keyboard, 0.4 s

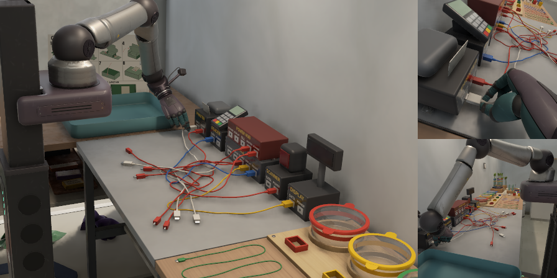R -54 771 2121, 39 91 15, 36 0 -93, 0, tips 15 41 124, 16 57 125, 6 44 67, -10 40 59, -21 40 54. Base. Camera 799, 1 36 93, 100 -4 0

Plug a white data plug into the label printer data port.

> d5 r4 w10 k1 e7 j2 thumb 1 11 -6 index 3 -12 -6 middle 0 0 -3 ring -1 1 -2 little 0 1 -2
